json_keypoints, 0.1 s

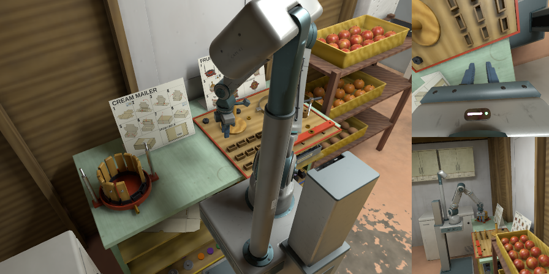R 426 -52 169, 0 0 -100, -97 25 0, 26. Base. Camera -379 450 1005, 66 -33 -67, -49 -87 -5
{"arm": {"points": [426.1, -52.6, 289.0, 448.3, -58.0, 169.0, 403.9, -46.5, 169.0]}, "base": [0.0, 0.0, 0.000]}

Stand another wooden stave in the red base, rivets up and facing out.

{"arm": {"points": [428.1, -118.0, 287.7, 450.3, -124.8, 167.7, 405.9, -112.9, 167.6]}, "base": [0.1, 0.0, 0.000]}
